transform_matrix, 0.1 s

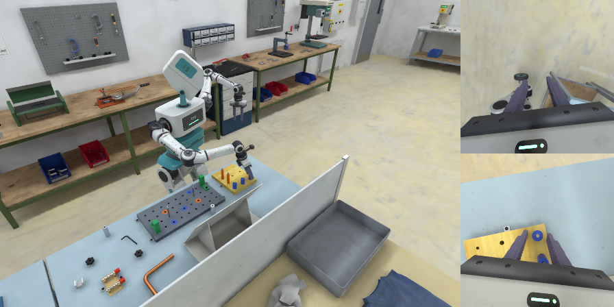R 584 23 61, 19 27 -94, 82 -58 0, 52. L 202 470 183, 0 0 -100, 98 17 0, 50. Base. Camera 1253 -1160 1147, -47 68 -56, 83 56 -2
right matrix: 0.546 0.815 0.195 0.584 0.767 -0.579 0.275 0.023 0.337 0.000 -0.942 0.061; gripper: 0.052
left matrix: -0.173 0.985 0.002 0.202 0.985 0.173 -0.001 0.470 -0.001 0.002 -1.000 0.183; gripper: 0.050
base: 0.000 0.000 0.000

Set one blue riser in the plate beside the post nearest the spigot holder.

right matrix: 0.544 0.814 0.200 0.587 0.766 -0.580 0.276 0.027 0.341 0.003 -0.940 0.049; gripper: 0.012
left matrix: -0.173 0.985 0.002 0.201 0.985 0.173 -0.001 0.470 -0.001 0.001 -1.000 0.183
